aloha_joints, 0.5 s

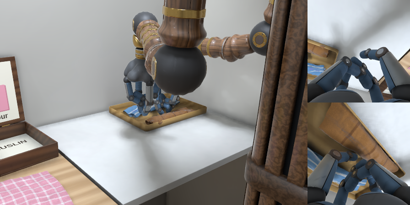R joints 3 10 -7 76 4 -85 -87, 612 -200 32, 0 5 -100, -1 100 5, 16, tips 0 -18 175, -25 0 112, 0 17 179, 16 0 148. L joints -47 -3 18 104 1 -102 9, 464 37 130, 0 0 -100, -94 35 0, 15, tips 0 17 175, -25 0 113, 0 -17 179, 16 0 148. Torso joints 622. Camera -353 691 516, 72 -62 -32, -64 -77 3
[-0.828, -0.052, 0.322, 1.824, 0.015, -1.773, 0.153, 0.08, 0.000, 0.017, 0.175, -0.025, 0.000, 0.113, 0.000, -0.017, 0.179, 0.016, 0.000, 0.148, 0.049, 0.180, -0.124, 1.321, 0.071, -1.492, -1.515, 0.08, 0.000, -0.018, 0.175, -0.025, 0.000, 0.112, 0.000, 0.017, 0.179, 0.016, 0.000, 0.148, 0.622]

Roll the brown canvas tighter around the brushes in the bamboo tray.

[-0.829, -0.054, 0.322, 1.825, 0.015, -1.773, 0.154, 0.08, 0.000, 0.018, 0.175, -0.026, 0.000, 0.114, 0.000, -0.017, 0.179, 0.020, 0.000, 0.144, 0.057, 0.093, -0.123, 1.594, 0.061, -1.679, -1.510, 0.08, 0.000, -0.018, 0.175, -0.026, 0.000, 0.113, 0.000, 0.018, 0.179, 0.019, 0.000, 0.145, 0.622]
